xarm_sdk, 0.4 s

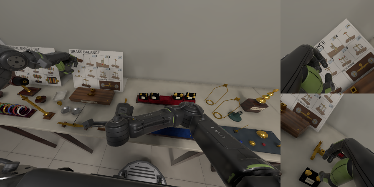R 343 136 109, 21 13 -97, 97 5 22, 29, tips 15 25 125, 24 69 126, 6 69 125, -10 40 67, -21 39 59. L 502 412 270, 37 -7 -93, -91 17 -37, 6, tips 18 -32 106, 18 -63 108, 6 -43 74, -10 -40 66, -22 -40 59. Base. Camera 101 13 553, 68 7 -73, 11 -99 0
right.set_servo_cartesian([343.2, 136.4, 109.1, 167.2, -6.7, 94.5])
right.set_gripper_position(255)
right.move_thumb(15.1, 24.9, 124.5)
right.move_index(23.7, 68.6, 125.6)
right.move_middle(6.4, 68.8, 125.1)
right.move_ring(-10.0, 40.1, 66.5)
right.move_little(-21.0, 39.4, 59.4)
left.set_servo_cartesian([501.8, 412.5, 269.6, -158.1, -0.2, -100.5])
left.set_gripper_position(54)
left.move_thumb(17.5, -31.8, 106.2)
left.move_index(17.7, -62.5, 108.1)
left.move_middle(6.4, -43.1, 73.8)
left.move_ring(-9.6, -40.2, 66.0)
left.move_little(-21.7, -39.5, 59.3)
base.move(0.0, 0.0, 0.0)

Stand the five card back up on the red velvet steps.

right.set_servo_cartesian([344.0, 136.5, 90.6, 168.3, -8.1, 93.3])
right.set_gripper_position(256)
right.move_thumb(15.2, 25.0, 124.5)
right.move_index(23.7, 68.6, 125.7)
right.move_middle(6.6, 69.3, 125.3)
right.move_ring(-10.0, 40.1, 66.7)
right.move_little(-21.6, 39.4, 59.5)
left.set_servo_cartesian([501.8, 412.6, 269.5, -158.0, -0.2, -100.5])
left.set_gripper_position(55)
left.move_thumb(17.5, -31.9, 106.2)
left.move_index(17.7, -62.3, 108.0)
left.move_middle(6.3, -43.5, 73.4)
left.move_ring(-9.6, -40.4, 65.3)
left.move_little(-20.7, -39.4, 58.5)
base.move(-0.1, 0.0, 0.0)
